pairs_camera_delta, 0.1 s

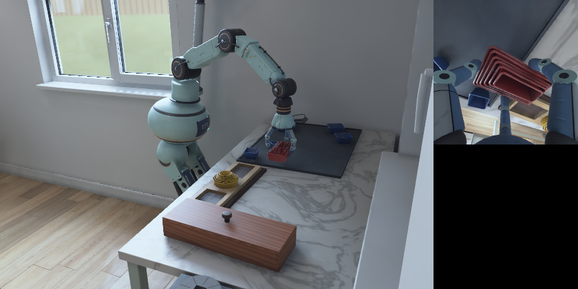R 277 9 1645, 3 93 37, -46 34 -82, 86, tips 0 -52 147, 46 24 147, -44 23 146. Base. Camera 700, -4 -93 -36

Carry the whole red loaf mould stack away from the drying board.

position x=-52 y=+9 z=-21 rotation rx=-0.2 ry=+0.4 rz=+0.5 grip=-15 thumb thumb_x=+0 thumb_y=+9 thumb_z=-1 index index_x=-18 index_y=-8 index_z=-2 middle middle_x=+17 middle_y=-8 middle_z=-3 | base forward=+0 left=+0 turn_left=+0.0
